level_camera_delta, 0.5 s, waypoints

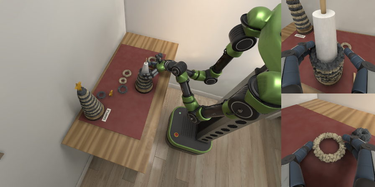R 134 922 895, -28 44 85, 92 -11 36, 74, tips 0 -45 145, 12 43 147, -12 49 147. L 58 751 624, -90 44 -2, 3 10 99, 80, tips 0 49 145, 12 -41 147, -12 -54 147. Base. Camera 1771, 3 86 50, 100 -3 0

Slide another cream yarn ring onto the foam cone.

R489386456500489500483t500510499i500497500m500487500 L497433502500507495524t500512500i500481500m500494500 B500500500
